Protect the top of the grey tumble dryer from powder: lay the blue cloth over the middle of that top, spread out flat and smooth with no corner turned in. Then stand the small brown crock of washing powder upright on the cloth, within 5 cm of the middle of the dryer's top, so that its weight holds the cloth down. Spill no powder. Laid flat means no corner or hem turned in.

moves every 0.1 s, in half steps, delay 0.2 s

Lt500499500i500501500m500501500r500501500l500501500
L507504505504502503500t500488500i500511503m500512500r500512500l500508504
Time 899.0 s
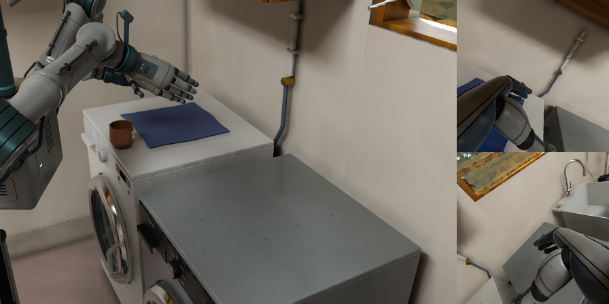C528 R470603541527549583587523457093t515490622i521603619m504605623r487605619l472601598e413590430 L440653649578543454448504415093t515510622i521397619m504395623r487394619l472398598e407570600

L519512514509504509500
L534520524513506516500t500489500m500512500r500511500
L544526530519508522500t500488500i500508502m500511500r500510500l500505502
L551530534523510524500t500489500i500511501m500512500r500511500l500506502
L551530534524510523500t500490500m500511500r500511500
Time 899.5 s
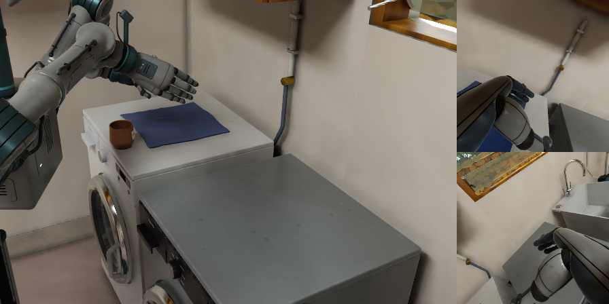C528 R470603541527549583587523457093t515490622i521603619m504605623r487605619l472601598e413589430 L445657652572553455444506417075t515498622i521407622m504408623r488407620l472406602e411572599

L549530535524510523500t500493500i500505500m500505500r500504500l501504502
L547528536524508523500i500504500m500503500r500503500l501503501
L548528533525508525500t500494499i500507500m500504499l500506502
L550528532525510525500t500502500i500502500m500501500l500501500
L549528530524510523500t500501500i500501500l500501500
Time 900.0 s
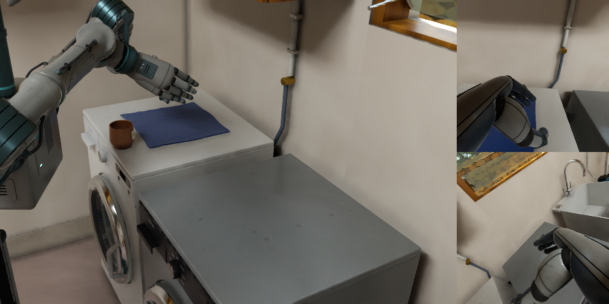C528 R470603541527549583587523457093t515490622i521603619m504605623r487605619l472601598e413589430 L458665662554576464435510425051t515485622i521418623m504419623r488418620l473413605e425581596

L547530531524508523500t501486497i500508499m500504499l500502501
L548530533524508523500t500499500i500499500m500499500
L548530533524510523500t500502500
L547530531525510525500
L549530530524510523500
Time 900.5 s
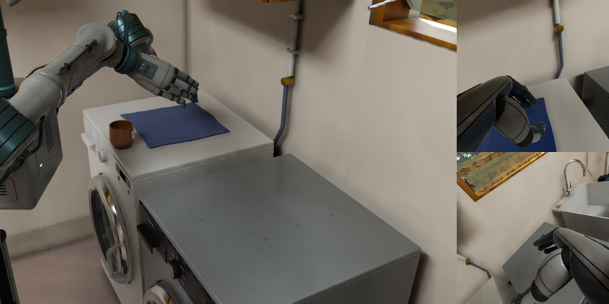C528 R470603541527549583587523457093t515490622i521603619m504605623r487605619l472601598e413589430 L471674672531592478425510434040t515478621i521424623m504422622r488419620l472417606e435593592

L550530532524510523500
L548532533524508523500
L551534534524508523500
L552536535524510523500
L553544537524510523500
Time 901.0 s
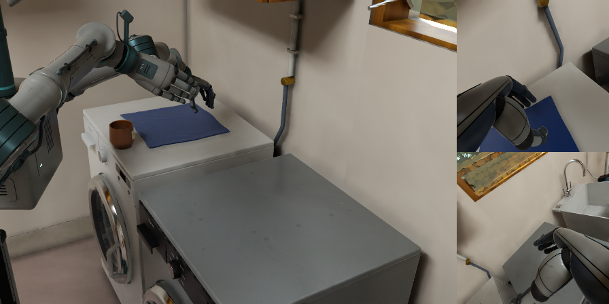C528 R470603541527549583587523457093t515490622i521603619m504605623r487605619l472601598e413589430 L485684682506600500417505444050t515485622i521420623m504420623r488419620l472418606e443609592

L553554537522508520500
L545558532514506513500
L530556525507502505500
L515536515
L504514507
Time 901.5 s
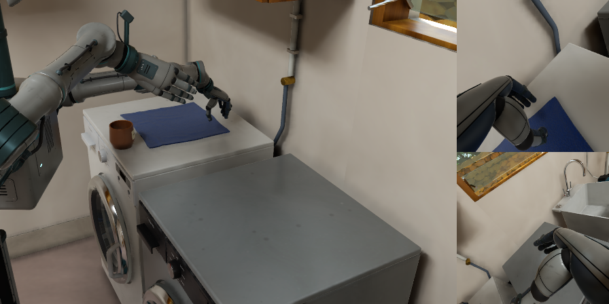C528 R471603541527549583587524457093t515490622i521603619m504605623r487605619l472601598e413590430 L496696690491599514413499450050t515485622i521420623m504420623r488419620l472418606e446624597

hold
hold
hold
L502504499
L503508496
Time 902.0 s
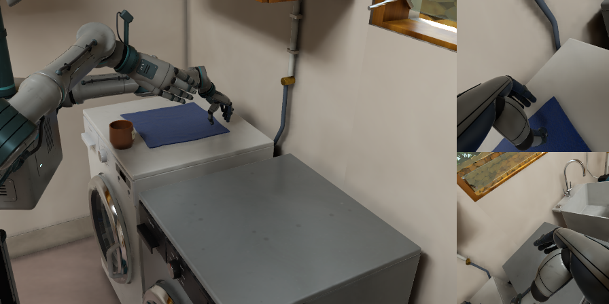C528 R470603541527549583587523457093t515490622i521603619m504605623r487605619l472601598e413590430 L497700692492598515413500450050t515485622i521420623m504420623r488419620l472418606e445628599

L503510494500502500500
L502510495
L502510495
L503510496500502500500
L503510496
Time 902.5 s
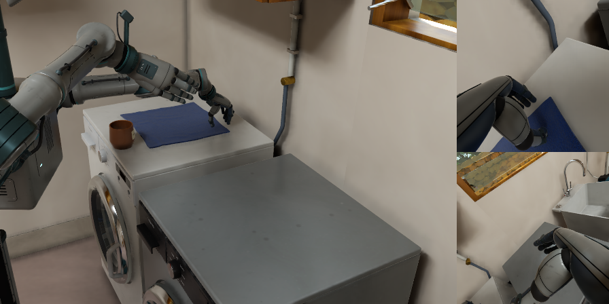C528 R470603541527549583587523457093t515490622i521603619m504605623r487605619l472601598e413590430 L498702691492598515413500451050t515485622i521420623m504420623r488419620l472418606e445629599

L503510496
L501510497
L502510499
L500512500
L500512500
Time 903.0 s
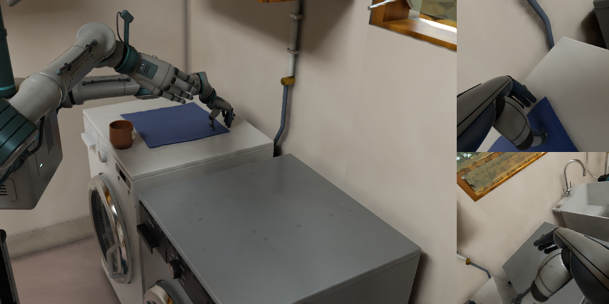C528 R470603541527549583587523457093t515490622i521603619m504605623r487605619l472601598e413590430 L498705690492598515413500451050t515485622i521420623m504420623r488419620l472418606e446630599

L498512501
L498514501
L500500500
hold
hold
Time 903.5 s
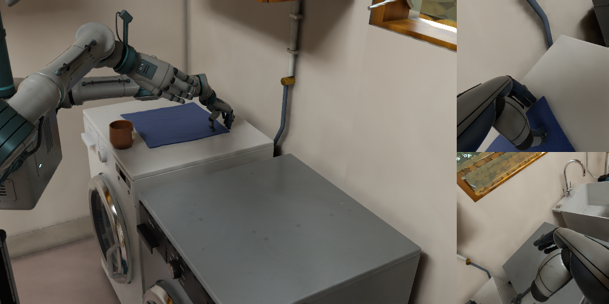C528 R470603540527549583587523457093t515490622i521603619m504605623r487605619l472601598e413589430 L498706690492598515413500451049t515484621i521420623m504420623r488419620l472418606e446631599

hold
hold
hold
hold
L500506500
L500508500t500495500i500505500m500505500r500505500l500505501
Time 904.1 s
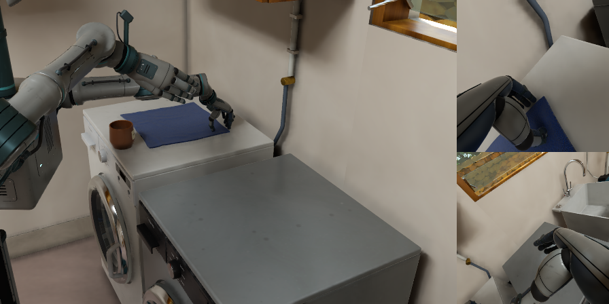C528 R470603541527549583587523457093t515490622i521603619m504605623r487605619l472601598e413590430 L498706690492598515413500451050t515485622i521420623m504420623r488419620l472418606e446631599

L500508500
L499510503i500505500m500505500r500505500
Li500505500m500505500r500506500l500505501
Li500505500m500505500r500506500l500505501
Lt501502500i500505500m500505500r500506500
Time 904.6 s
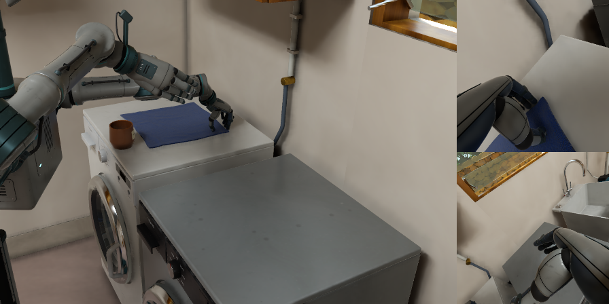C528 R470603541527549583587523457093t515490622i521603619m504605623r487605619l472601598e413589430 L498706690492598515413500451043t514483622i521425623m504425623r488424620l472422607e446631599

Li500506500m500505500r500506500l500504500
Li500506500m500505500r500506500l500503500
Li500507500m500505500r500506500l500503500
Li500508499m500505500r500506500l500505500
L500508500t501501501i500508499m500505500r500506500l500505500
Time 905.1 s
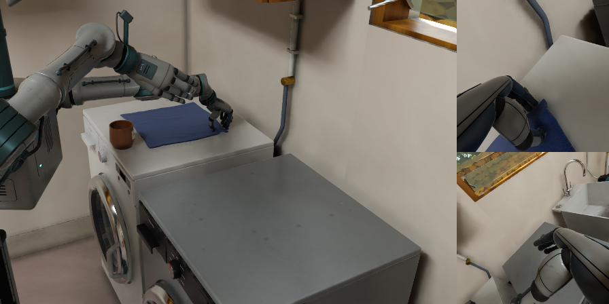C528 R470603541527549583587523457093t515490622i521603619m504605623r487605619l472601598e413590430 L498706690492598515413500451037t514484621i521430623m504433623r488433620l472429608e446631599

Li500507499m500505500r500506500
L501510502m500505500r500506500l500505500
Lm500505500r500506500l500505500
Li500504499m500505500r500506500l500505500
L501508502i500505499m500505500r500506500l500506500
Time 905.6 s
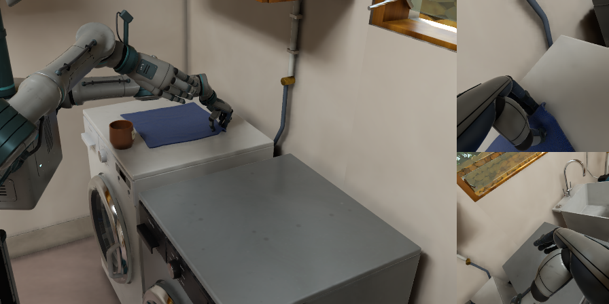C528 R470603541527549583587523457093t515490622i521603619m504605623r487605619l472601598e413590430 L498706690491598515413500451028t514483622i521441622m504440623r488442620l472436608e446631599

Lm500505500r500506499l500506500
L501510502i500503499m500505500r500505499l500506499
Lt501502500i500504499m500505500l500505499
Lm500505500r500502500l500505499
Lm500504500l500501500
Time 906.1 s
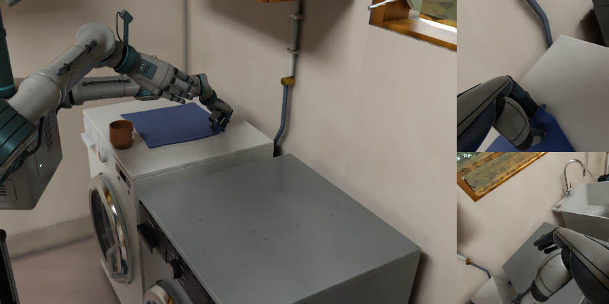C528 R470603541527549583587523457093t515490622i521603619m504605623r487605619l472601598e413590430 L498706690491598515413500451021t514483622i521446621m504448623r487451619l472445607e446631599

L501508502i500503499l500501500
Lt502491499i500504498m500502498l500503499
Lt503472493i499513495m501507496
L501510502t506456482i498520489m501512492
Lt506457479i497521488m501513493
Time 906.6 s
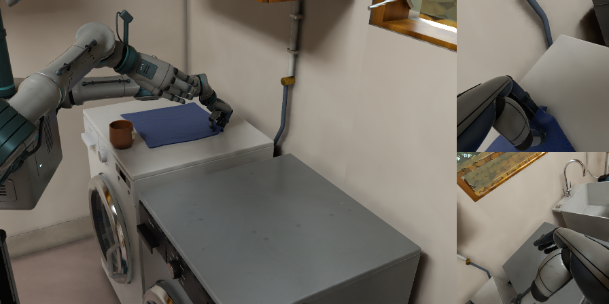C528 R470603541527549583587523457093t515490622i521603619m504605623r487605619l472601598e413590430 L498706690491598515413500451014t514482621i521452619m504453622r487452619l472449606e446631599

Lt506461479i497519488
Lt506461479
Lt507460478i497520487
Lt507459477
L502508499t507459476
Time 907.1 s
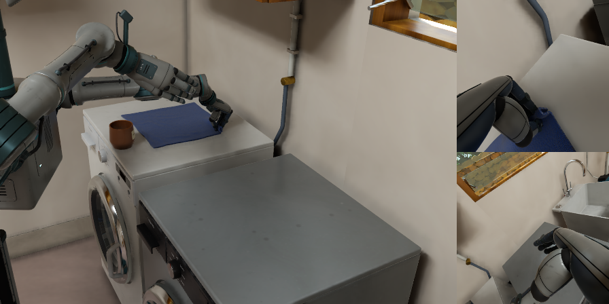C528 R470603541527549583587523457093t515490622i521603619m504605623r487605619l472601598e413590430 L498706690492598515413500451000t515469619i521454618m505455622r487452619l472451606e445631599

hold
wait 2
Re509508500
Re525524500
Re537538500
R504502503e542542502
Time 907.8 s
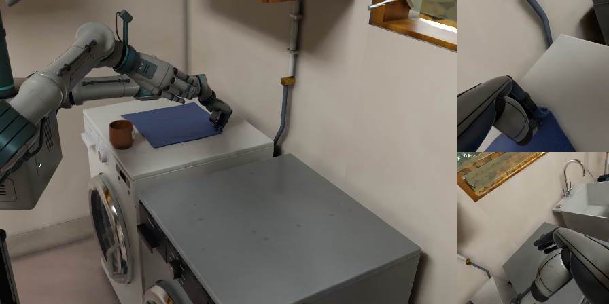C528 R470603541527549583587523457093t515490622i521603619m504605623r487605619l472601598e414590430 L498706690492598516413500451000t515468620i521453619m504454622r487452619l472451606e446631599

Re541544504
Re541544507
Re540546510
Re537546514
R502502503e537546516
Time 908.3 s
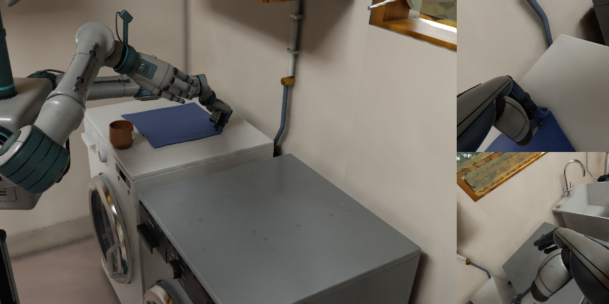C528 R470603540527549583587523457093t515490622i521603619m504605623r487605619l472601598e424601431 L498706690492598516413500451000t515468620i521453619m504454622r487452619l472451606e446631599

Re536548519
Rt500502500i500498501m500498500r500498500l500499501e532544521
R506506499498498497500t500512500i500489503m500488500r500488500l500492504 L502508492500504500500
R513512490494494490500 L502506483499508498500
R518518479490492483500t500511500i500490503m500488500r500489500l501492504 L499500466500514496500
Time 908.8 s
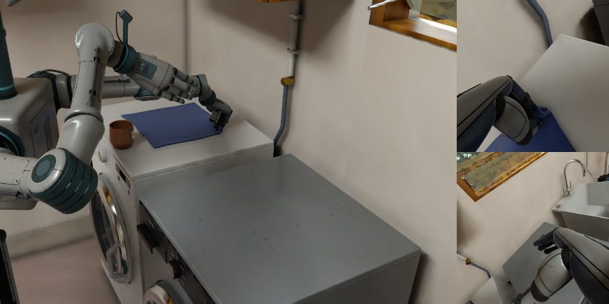C528 R470603540527549583587523457093t515491622i521602619m504604623r487604620l472601599e434614435 L498706690492598516412500452000t515468620i521453619m504454622r487452619l472451606e446631599

R522522469487490477500t500512500i500491502m500488500r500490500l501493503 L498496451500520496500
R524524466486490476500t500511500i500485501m500488500r500489500l501493503 L500492434502526495500
R523524467487490473500t500510500i500488501m500488500r500490500l500491503 L497490421502532495500
R520526466485488474500t500506500i500490500m500488500r500490500l500490503 L497492412501536493500
R519530464486488476500t500505500i500493500m500488500r500489500l500489503 L496496411501536493500
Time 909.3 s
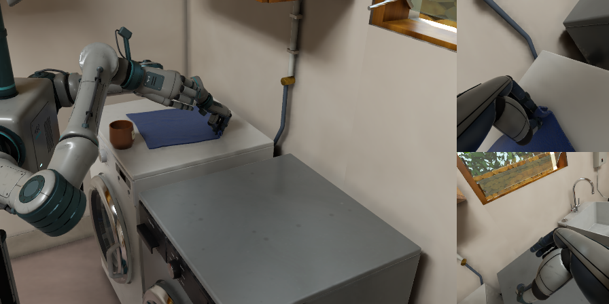C528 R476609534530553579593502463058t515510622i521583623m504584623r488585620l473588605e430620428 L498705677499598518405504468000t515467620i521452619m504454622r487452619l472451606e447625592

R517534461485488477500t500505500i500493500m500487500r500488500l500489502 L496500406500536491500e499480448
R514536460483488477500t500506500i500492500m500494500r500488499l500488501 L497500403500536491500e498486451
R509538458481486478500t500508500i500491500m500494500r500494500l500494500 L499500400500534491500e495484450
R506542458480486481500t500508500r500495500l500496500 L501500399497532490500e492478456
R502544455479486482500t500510500l500497500 L504500397497530490500e486458476
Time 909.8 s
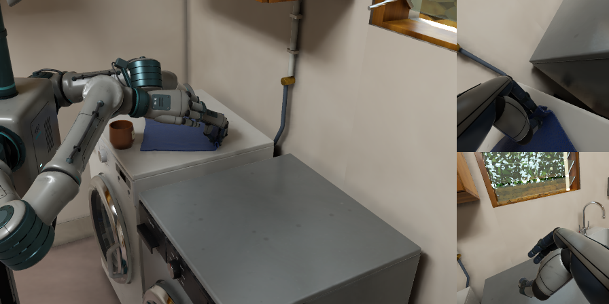C528 R480618523534557575594475476036t515519622i521571623m504568623r488569620l472571608e418629417 L498704652513598518401513501000t516467620i521452619m504454622r487452619l472451606e447618578

R501546456477484483500t501508498i500494499m500497499 L508500399498528492500e481438495
R499548457477484483500t500502500i500499500m500499500l500498500 L513500396497524490500e479434507
R496548456478486485500t500502500 L517500399495520491500e478440514
R495550455477486488500m500501500 L524500400495516491500e479452512
R494552456475484489500 L531500400495512491500e482464505
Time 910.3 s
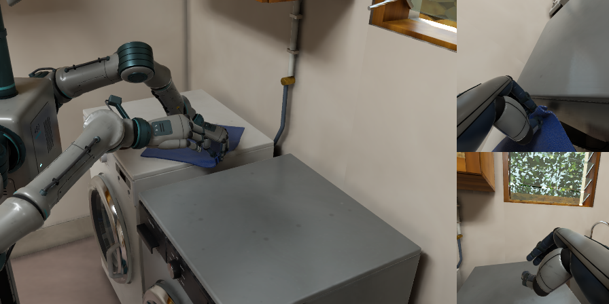C528 R481631511534567566590457497020t515529622i521564623m504564623r488565620l472567608e401632408 L500704624526596512406522525000t517467620i521451619m504454622r487452619l472451606e442606572

R493552454475484489500 L538500403495510491500e488476502
R491552455475486489500 L542500408495506491500t505461476e493486499
R491554455474486490500 L545500408495504491500e495494491
R489554456474486490500 L544502407497502490500e497498490
R491554455475486489500 L545502408497502490500e501502497
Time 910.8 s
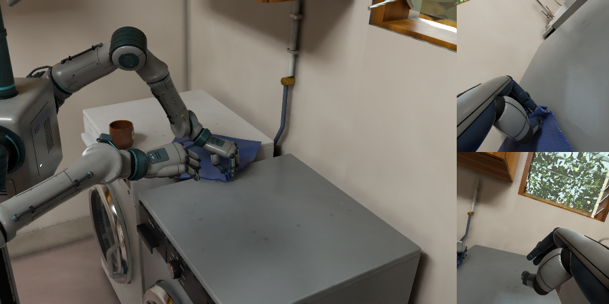C528 R478647497534578552582448523020t515530622i521565623m504565623r488565620l472567608e382631404 L512704595535594505411532533000t517466620i522451619m504454623r487452619l472451606e438597572

R489554456475484489500 L546500410495502491500e503506496
R492542465479488491500 L535500430496502493500e503508498
R496524481488494495500 L519500460e504504503
R499514489492496498500 L512500477498500497500e504504503
R498510488495498498500e493480504 L510502481
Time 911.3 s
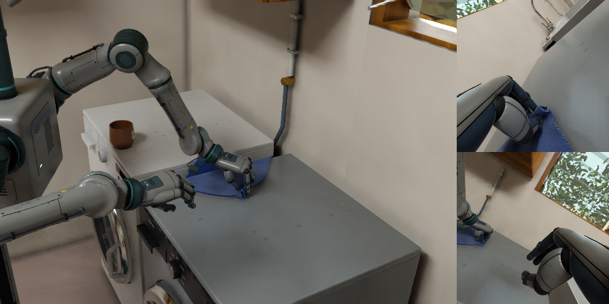C528 R476658487537583541575447541020t515530622i521565623m504565623r488565620l472567608e374629404 L522704575541591502414538533000t517466620i522451619m504454623r487452619l472451606e439598571

R497512483495500498500e492454507 L509502479
R497514486495498498500e499438510 L510500481501500497500
R500512491494498497500e504436511 L510500481
R504512491493500495500e507440512 L510500481499502498500
R501512493494500497500e509444516 L510502481498502497500e504506503
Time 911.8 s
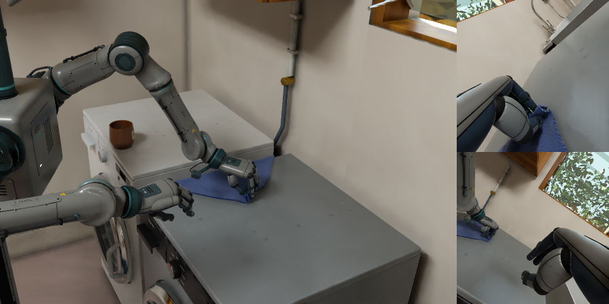C528 R476661483538585537573448545020t515530622i521565623m504565623r488565620l472567608e372620405 L524704570543590502414540533000t517466620i522451619m504454623r487452619l472451606e439599569

R497512495495498498500e509448516 L512502477e504506507
R496512493496494497500e507464512 L515500469498500497500e501508502
R494514490495492498500e503476510 L520500462498500497500e503510494
R493516488493492499500e499486507 L521502459498500497500e506514494
R495516487495494498500e499494503 L521500456498500497500e506514499
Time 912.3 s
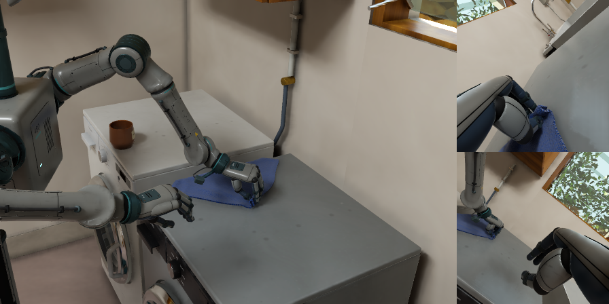C528 R476664482540586533570448550020t515530622i521565623m504565623r488565620l472567608e374606409 L528704563545589501416543533000t517466620i522451619m504454623r487452619l472451606e440601569

R498512492497498499500e498498501 L529502445499502494500e508520493
Re500498500 L540502423498502492500e512532493
L545502408495500491500e514540492
L546502406495500491500e515546489
L547502407499502494500e514552488
